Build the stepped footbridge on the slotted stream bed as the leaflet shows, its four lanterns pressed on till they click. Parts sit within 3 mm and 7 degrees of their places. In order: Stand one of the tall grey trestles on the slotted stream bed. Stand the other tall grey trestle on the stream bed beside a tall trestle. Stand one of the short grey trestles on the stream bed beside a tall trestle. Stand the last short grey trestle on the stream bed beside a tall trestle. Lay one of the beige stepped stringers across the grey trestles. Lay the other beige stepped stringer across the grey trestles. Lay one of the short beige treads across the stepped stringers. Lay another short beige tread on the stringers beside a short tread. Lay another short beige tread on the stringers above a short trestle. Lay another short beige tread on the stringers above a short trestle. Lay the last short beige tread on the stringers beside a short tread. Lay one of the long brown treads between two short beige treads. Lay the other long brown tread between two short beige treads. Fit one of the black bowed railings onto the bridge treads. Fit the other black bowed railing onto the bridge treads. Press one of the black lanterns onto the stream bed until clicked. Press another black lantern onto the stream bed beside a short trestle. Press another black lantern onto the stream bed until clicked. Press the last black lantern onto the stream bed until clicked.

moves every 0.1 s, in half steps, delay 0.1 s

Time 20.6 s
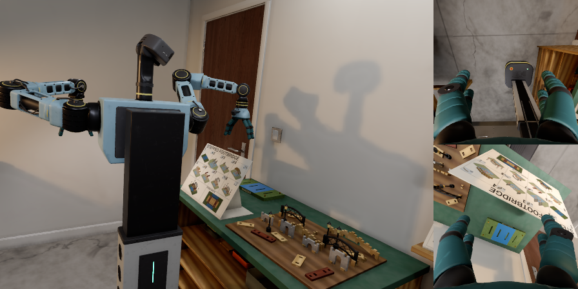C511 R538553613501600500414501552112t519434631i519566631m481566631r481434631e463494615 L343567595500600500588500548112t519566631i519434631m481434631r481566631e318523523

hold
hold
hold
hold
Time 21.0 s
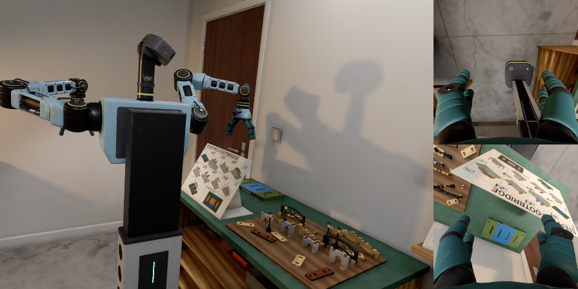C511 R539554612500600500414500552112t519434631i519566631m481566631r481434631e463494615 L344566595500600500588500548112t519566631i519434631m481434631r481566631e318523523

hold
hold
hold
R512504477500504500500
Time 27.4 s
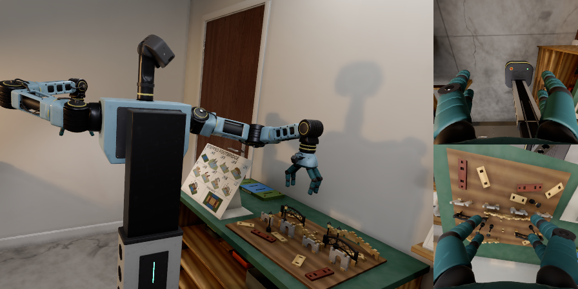C511 R593584512499600500427499568072t519457631i519545631m481545631r481455631e554548574 L344566594500600500588500548112t519566631i519434631m481434631r481566631e318523524

R502518489501452498500t500512500i500489500m500489500r500511500
R502518489500452500500t500512500i500488500m500488500r500512500
R502518489500452500500t500512500i500488500m500488500r500512500
R502518489498452499500t500512500i500488500m500488500r500512500
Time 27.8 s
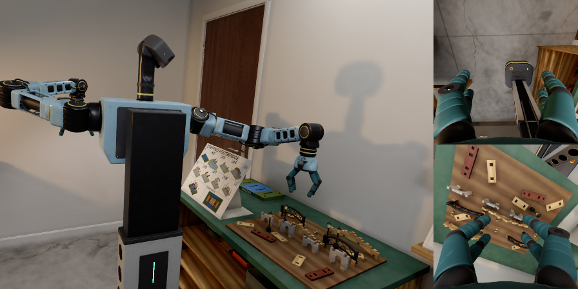C511 R594587510499600500411499546043t519472631i519532631m481532631r481468631e554549572 L344566594500600500588500548112t519566631i519434631m481434631r481566631e318523524

R501518488498452499500t500506500i500488500m500488500r500512500
R501518488500452500500t500504500i500494500m500494500r500506500
R501518488500452500500i500498499m500498499r500502499
R503518488501452498500t500507498i500492497m500492497r500508497
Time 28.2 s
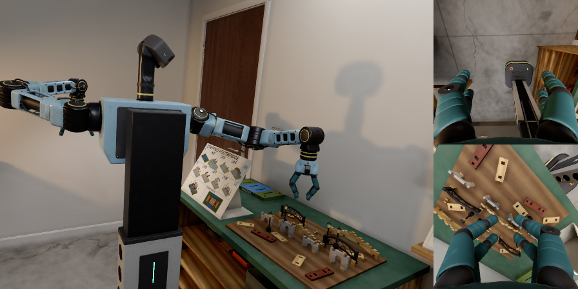C511 R594590509499600500402499520023t519481631i519520631m481520631r481480631e554550571 L344566595500600500588500548112t519566631i519434631m481434631r481566631e318523524

R503518488501452498500t500501500i500499500m500498500r500502500
R502516489501452498500t500504498i500492498m500492498r500508498
R502516489500452500500t500498501i500501501m500501501r500499501
R501518488500452500500
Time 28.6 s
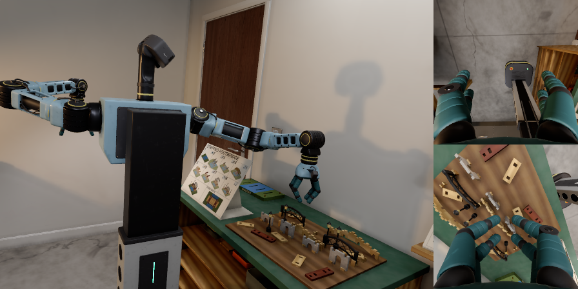C511 R595593507500600500401500489014t519485630i519515630m481515630r481485630e554552569 L344566594500600500588500548112t519566631i519434631m481434631r481566631e318523524

R502518489500452500500t500497501
R502518489500452500500e495516489
R501520491498454499500
R499522490498456499500
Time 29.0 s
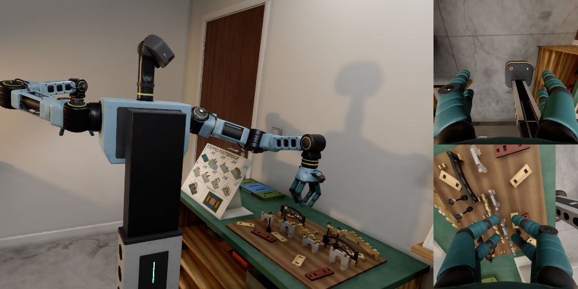C511 R595596506500600500406500466019t519482631i519518631m481517631r481483631e553554567 L344566594500600500588500548112t519566631i519434631m481434631r481566631e318523524

R500532493501464498500
R500538493501472498500
R501540496500482500500
R501532496500490500500
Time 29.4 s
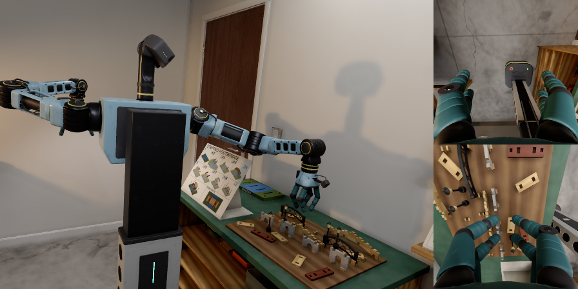C511 R596601504500600500415500448019t519482631i519518631m481517631r481483631e553556567 L344566594500600500588500548112t519566631i519434631m481434631r481566631e318523524

R499520497
hold
hold
hold
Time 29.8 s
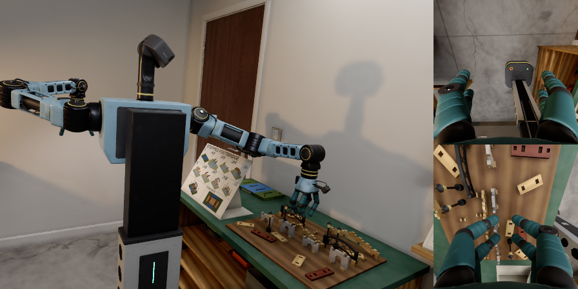C511 R596605504500600500416500446019t519482631i519518631m481517631r481483631e553557566 L344566594500600500588500548112t519566631i519434631m481434631r481566631e318523524

R500500500
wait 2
B496499501
B485495502
B470490504
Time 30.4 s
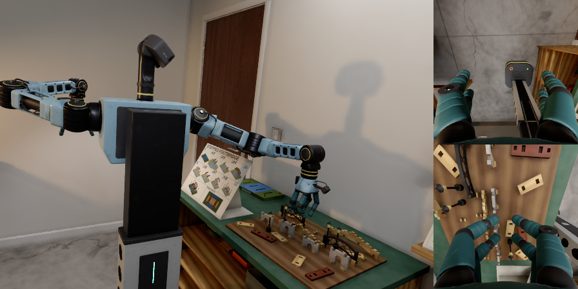C511 R597604504500600500416500445019t519482631i519518631m481517631r481483631e554557565 L344567594500600500587500549112t519566631i519434631m481434631r481566631e320523522

B457485506
B449482507
B447482507
B451484506
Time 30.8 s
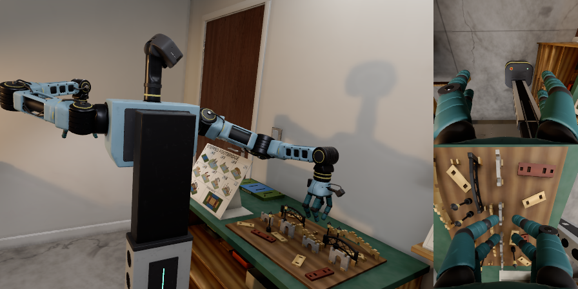C511 R611605493500600500417500444019t519482631i519518631m481517631r481483631e568557553 L358566579500600500587500550112t519566631i519434631m481434631r481566631e335523505

B462487505
B476492503
hold
hold
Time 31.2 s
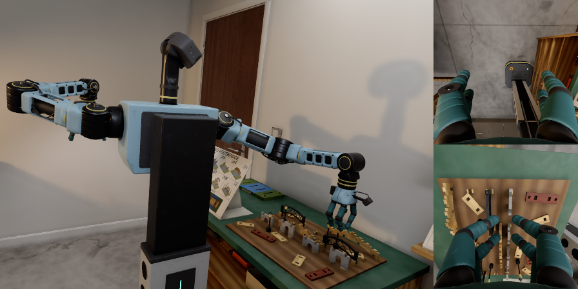C511 R623605485500600500418500443019t519482631i519518631m481517631r481483631e577556547 L369565567499600500586500551112t519566631i519434631m481434631r481566631e344523497

hold
hold
hold
hold
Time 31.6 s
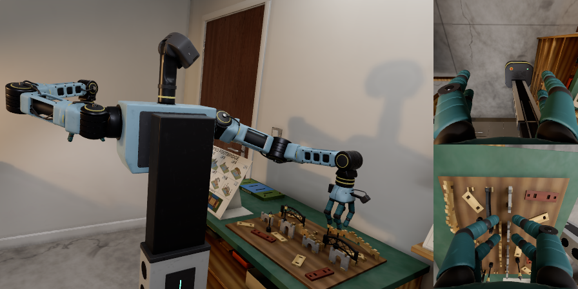C511 R621604486500600500418500443019t519482631i519518631m481517631r481483631e576557547 L367566569500600500586500551112t519566631i519434631m481434631r481566631e343523497

hold
hold
hold
R497522493499502502500
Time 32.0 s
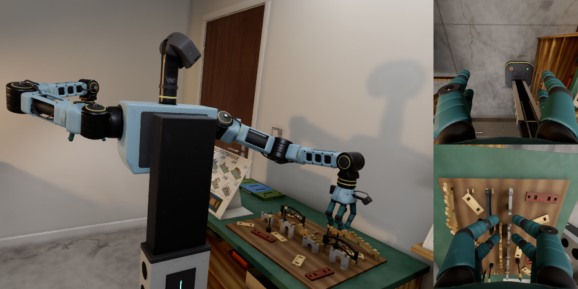C511 R622605486500600500418500443019t519482631i519518631m481517631r481483631e577557547 L367566568500600500586500551112t519566631i519434631m481434631r481566631e343523497

R500548483
R501580471498504503500
R501596467498504503500
R498596474498504503500
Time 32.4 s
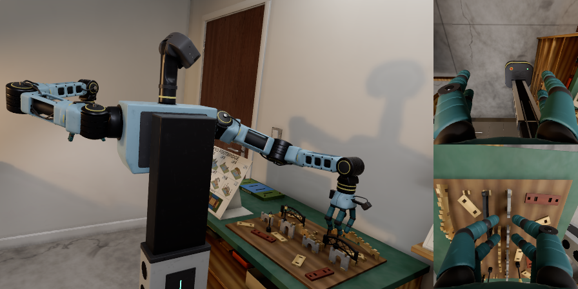C511 R622615483498600499417498444019t519482631i519518631m481517631r481483631e576560543 L367566568500600500586500551112t519566631i519434631m481434631r481566631e343523497

R499584484
R497560493
R500538497
R498520499
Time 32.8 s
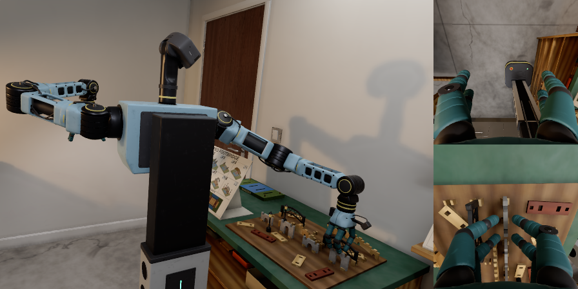C511 R622626481497600499416497445019t519482631i519518631m481517631r481483631e574563539 L367566568500600500586500551112t519566631i519434631m481434631r481566631e343523497

R498510499
R498504499
hold
hold
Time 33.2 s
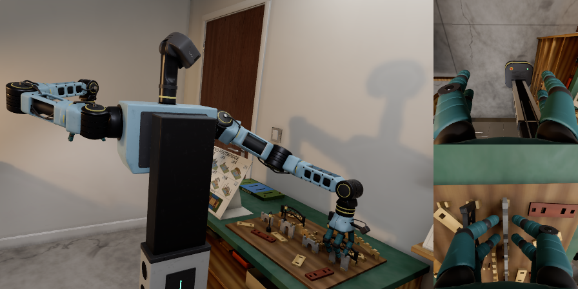C511 R622628481497600499416497445019t519482631i519518631m481517631r481483631e574564539 L367566568500600500586500551112t519566631i519434631m481434631r481566631e343523497

Rt500505500i500495500m500495500r500505500
hold
Rt500505500
Rt500505500i500495500m500495500r500505500
Rt500505500i500495500m500495500r500505500
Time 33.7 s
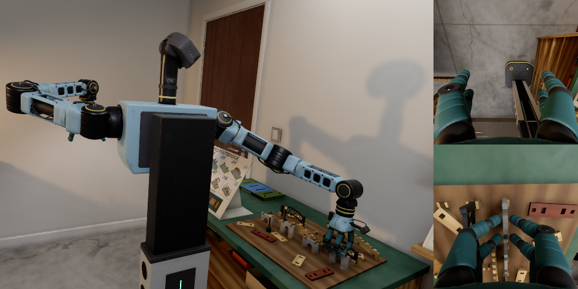C511 R622628481497600499416497445010t519487631i519513631m481513631r481487631e574564539 L367566568500600500586500551112t519566631i519434631m481434631r481566631e343523497

Rt500505500r500505500
Rt500501499i500499499m500499499r500501499
Rt500506496i500490495m500490495r500510495
Rt500512493i500481490m500481490r500518490
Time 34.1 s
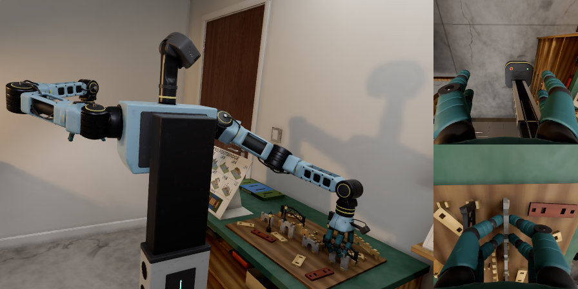C511 R622628481497600499416497445005t519490631i519511631m481511631r481489631e574564539 L367566568500600500586500551112t519566631i519434631m481434631r481566631e343523497

Rt500515492i500477487m500477487r500523487
Rt500514493r500522488
Rt500513494i500478488m500478488
R500496500
R500480500
R500458500
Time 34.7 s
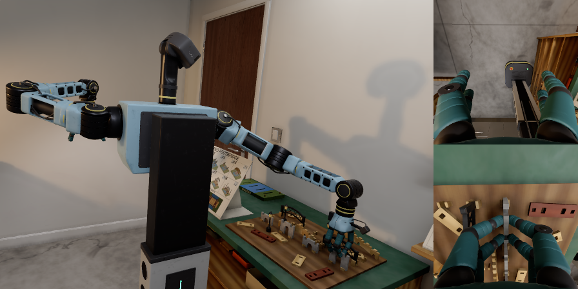C511 R622627481497600499416497445002t519491630i519510630m481509630r481491630e574563539 L367566568500600500586500551112t519566631i519434631m481434631r481566631e343523497

R498428503500498500500e507484517
R496402512500496500500
R492386531500492500500
R487382552500486500500
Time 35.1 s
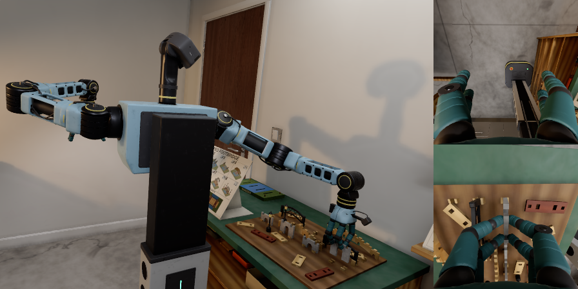C511 R622616482498600498417497444002t519491630i519510630m481509630r481491630e576560543 L367566568500600500586500551112t519566631i519434631m481434631r481566631e343523497

R479396581502480501500
R474418606500472503500
R468446625500468503500
R465470632500466503500
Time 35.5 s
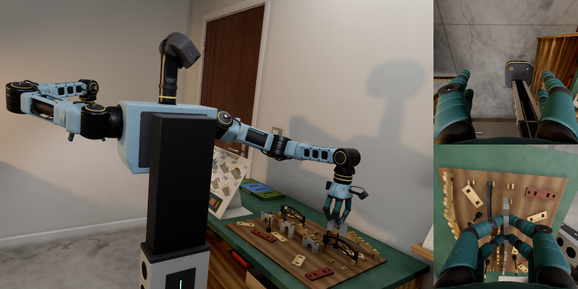C511 R618599497498600498426497433002t519491630i519510630m481509630r481491630e576549562 L367566568500600500586500551112t519566631i519434631m481434631r481566631e343523497

R462490637502466501500e461328617
R461500639500464503500e446326594
R464506641500462503500
R464508644500460503500
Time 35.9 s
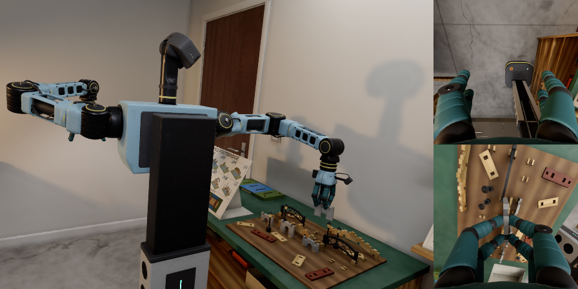C511 R613598517499600498437498422002t519491630i519510630m481509630r481491630e569523579 L367566569500600500586500551112t519566631i519434631m481434631r481566631e343523497

R466510645500460503500
R466510645500462503500
R467510643499462502500
R467508641502462501500
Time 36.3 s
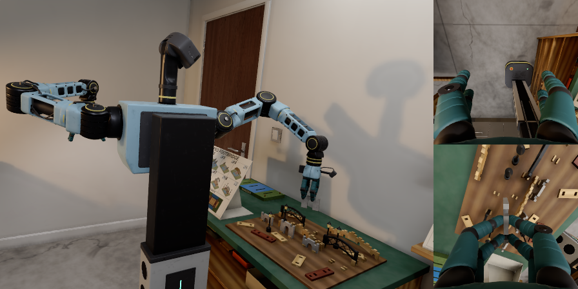C511 R608600540499600497455497411002t519491630i519510630m481509630r481491630e557508587 L367566569500600500586500551112t519566631i519434631m481434631r481566631e343523497

R465508639502462501500
R465508639502464501500
R465510639502464501500
R466510638502464501500
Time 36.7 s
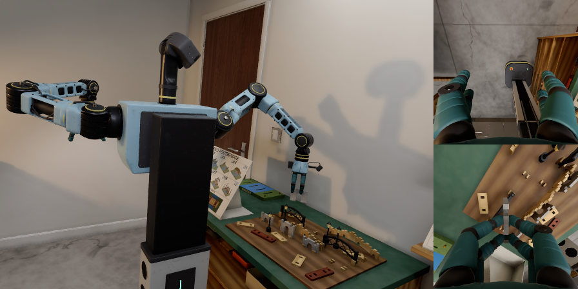C511 R602602563499600496475496403002t519491630i519510630m481509630r481491630e546502592 L367566569500600500586500551112t519566631i519434631m481434631r481566631e343523497

R466510638503464500500
R466508638503464500500
R466508638503464500500
R465508639502464501500
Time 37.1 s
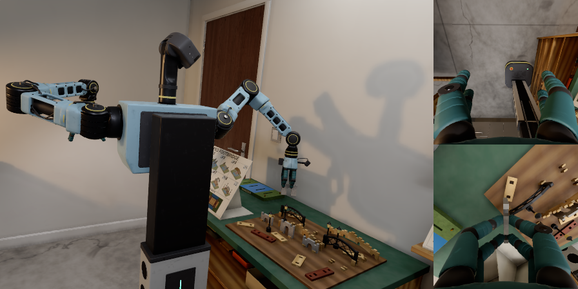C511 R597604586500600497495497400002t519491630i519510630m481509630r481491630e537500597 L367566569500600500586500551112t519566631i519434631m481434631r481566631e343523497

R465508639502464501500
R465508639502464501500
R466508638502464501500
R466508638503464500500
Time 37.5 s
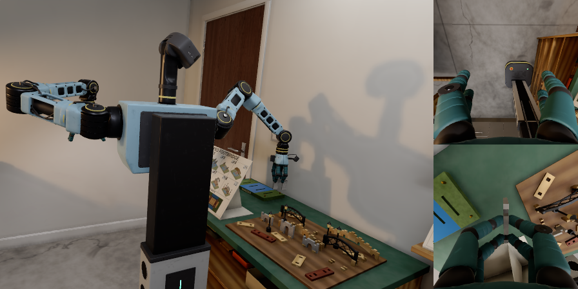C511 R591605609500600496515496401002t519491630i519510630m481509630r481491630e531504601 L367566569500600500586500551112t519566631i519434631m481434631r481566631e343523497

R466508638503464500500
R465510637503464500500
R466512638502464501500
R466516635502464501500
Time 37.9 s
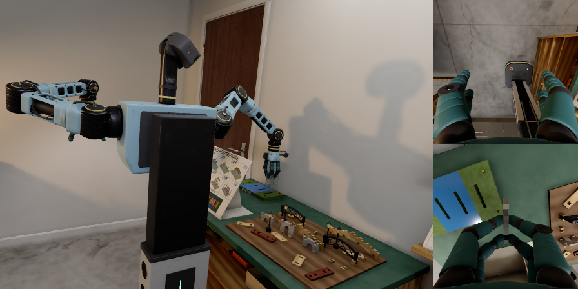C511 R585607635501600497537496407002t519491630i519510630m481509630r481491630e528511605 L367566569500600500586500551112t519566631i519434631m481434631r481566631e343523497

R470526626502468501500
R473538611503470500500
R482550581503478500500
R487556552503486500500
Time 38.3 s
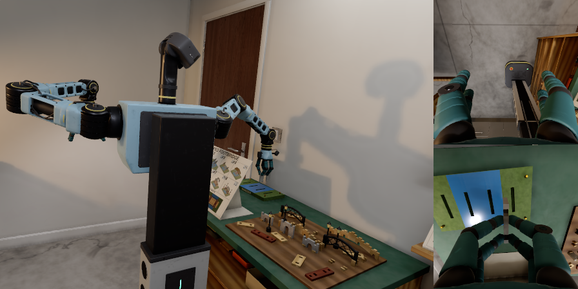C511 R580613654501600496553496415002t519491630i519510630m481509630r481491630e530523609 L367566569500600500586500551112t519566631i519434631m481434631r481566631e343523497

R495550524
R500540507e502548504
R500526500e497536505
R501518498
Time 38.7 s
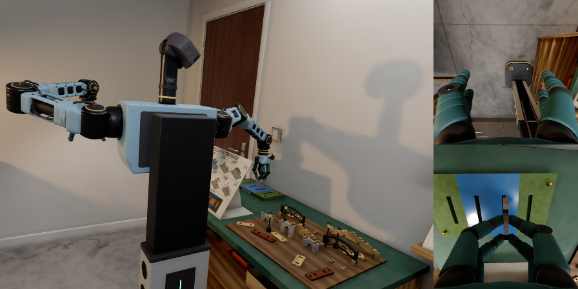C511 R580620658502600497555496417002t519491630i519510630m481509630r481491630e531532609 L367566569500600500586500551112t519566631i519434631m481434631r481566631e343523497

R500510497
R500506497t500512495m500477487
hold
R500500497502500501500
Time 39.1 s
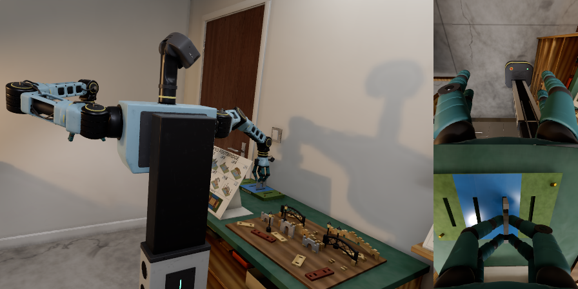C511 R580622658502600497555497417002t519491630i519509630m481509630r481491630e531534609 L367566569500600500586500551112t519566631i519434631m481434631r481566631e343523497

hold
hold
hold
hold
hold
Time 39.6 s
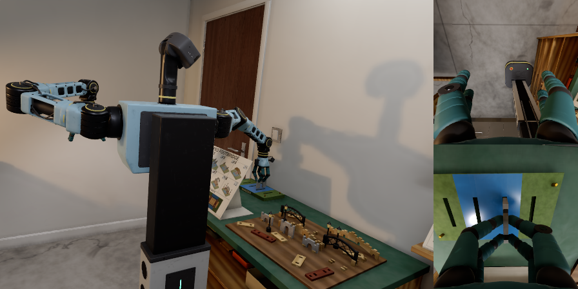C511 R580622658501600498555497417002t519491630i519509630m481509630r481491630e531534609 L367566569500600500586500551112t519566631i519434631m481434631r481566631e343523497

R499496494
R499494494
hold
hold
hold
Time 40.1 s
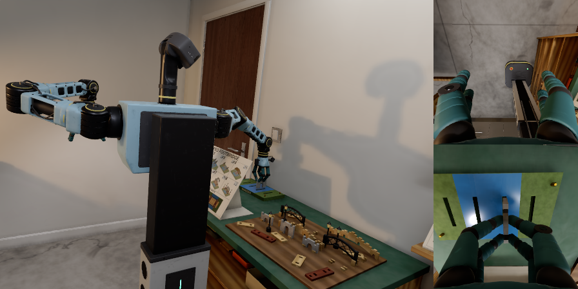C511 R580622657501600498555497417002t519491630i519509630m481509630r481491630e531533609 L367566569500600500586500551112t519566631i519434631m481434631r481566631e343523497

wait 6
R500500497
R500504497501498498500
R498510499
R498512499
R498512499
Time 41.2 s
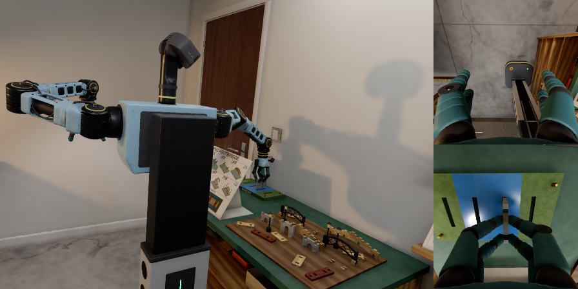C511 R580624658502600498556497417002t519491630i519509630m481509630r481491630e531534609 L367566569500600500586500551112t519566631i519434631m481434631r481566631e343523497

R500512497
R500512497e494520501 Le500500503
R500512497
R500514497
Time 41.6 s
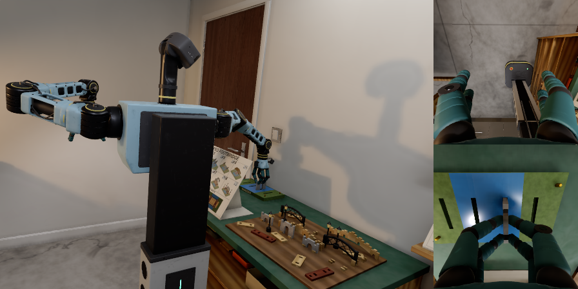C511 R580626658502600498556497417002t519491630i519509630m481509630r481491630e531537609 L367566569500600500586500551112t519566631i519434631m481434631r481566631e343523497

R500512497
R500510497e496518499
hold
hold
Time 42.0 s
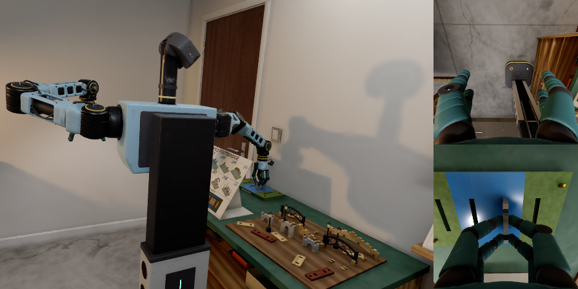C511 R580627658502600498556497417002t519491630i519509630m481509630r481491630e531539609 L367566569500600500586500551112t519566631i519434631m481434631r481566631e343523497

hold
R500502497
hold
hold
R500498497
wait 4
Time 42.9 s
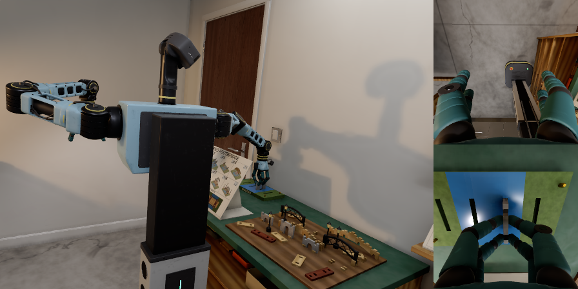C511 R580627658502600498556497417003t519491630i519510630m481510630r481491630e530539609 L367566569500600500586500551112t519566631i519434631m481434631r481566631e343523497

R500498497
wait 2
Rt500509496i500484492m500484492r500516492
Rt500503499i500495498m500495498r500505498
Rt500499500i500501500m500501500r500499500
Rt500497500i500503500m500503500r500497500
Rt500494500i500505500m500505500r500495500
Rt500493500i500507500m500507500r500493500
Ri500505501
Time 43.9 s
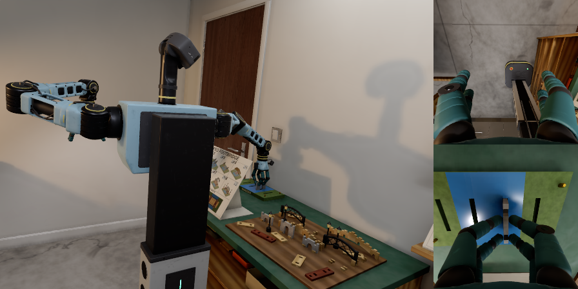C511 R580628658502600498556497417016t519484630i519516630m481516630r481485630e530539609 L367566569500600500586500551112t519566631i519434631m481434631r481566631e343523497

Rt500497501m500503501r500496501
R498494496
R498482496
R498468496
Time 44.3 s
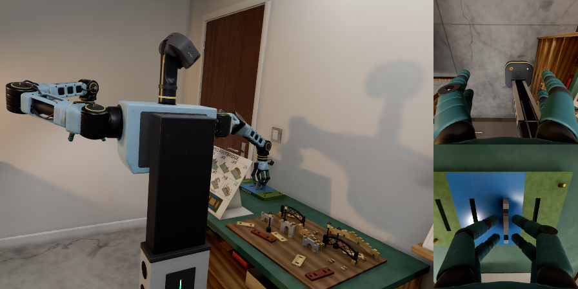C511 R580627658502600498556497417020t519482631i519518631m481518631r481482631e530539610 L367566569500600500586500551112t519566631i519434631m481434631r481566631e343523497

R500458497
R500456497
R500464497
R498474496
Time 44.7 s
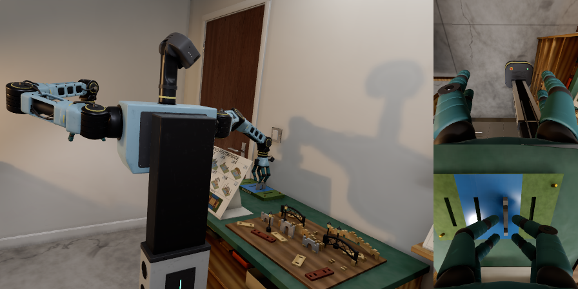C511 R580621658502600498556498417020t519482631i519518631m481518631r481482631e529534610 L367566569500600500586500551112t519566631i519434631m481434631r481566631e343523497

hold
R500492497
hold
hold
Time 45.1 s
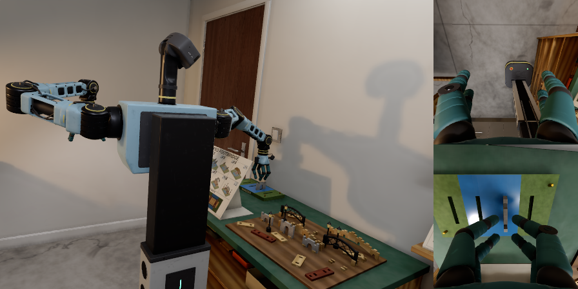C511 R580619658502600498556497417020t519482631i519518631m481518631r481482631e528533610 L367566569500600500586500551112t519566631i519434631m481434631r481566631e343523497

hold
R506494475t500494500i500507500m500507500r500494500
R514492449498500503500t500482500i500519500m500519500r500482500
R524486414495500507500t500471500i500530500m500530500r500471500
R531484390494500508500t500476500r500475500
